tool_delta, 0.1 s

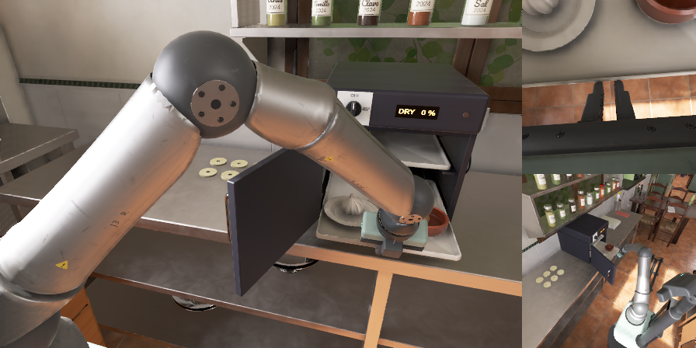R 254 466 546, 14 86 49, 96 0 -28, 13. Base. Camera 570, -1 46 89, 100 2 0

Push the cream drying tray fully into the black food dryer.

R528501518500506500500 B500500500
